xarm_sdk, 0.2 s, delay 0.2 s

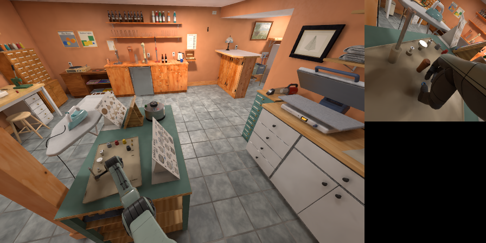R -37 770 8, 0 5 -100, -4 100 5, 8, tips 22 36 129, 24 74 130, 8 52 90, -13 48 80. Base. Head 57 36. Camera 78 74 830, 44 68 -59, 84 -54 0
arm.set_servo_cartesian([-37.3, 770.4, 8.5, 177.2, 0.0, -177.8])
arm.set_gripper_position(60)
arm.move_thumb(22.3, 35.9, 128.8)
arm.move_index(23.8, 73.9, 130.2)
arm.move_middle(8.2, 52.3, 89.5)
arm.move_ring(-13.4, 48.2, 79.8)
base.move(0.0, 0.0, 0.0)
head.move(57.0, 36.0)

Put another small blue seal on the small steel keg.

arm.set_servo_cartesian([-37.7, 770.7, 28.0, 177.1, 0.0, -177.8])
arm.set_gripper_position(38)
arm.move_thumb(22.3, 38.5, 128.8)
arm.move_index(23.7, 73.1, 130.2)
arm.move_middle(8.2, 52.2, 89.5)
arm.move_ring(-13.4, 48.3, 79.7)
base.move(-0.2, 0.0, 0.0)
head.move(56.9, 36.0)
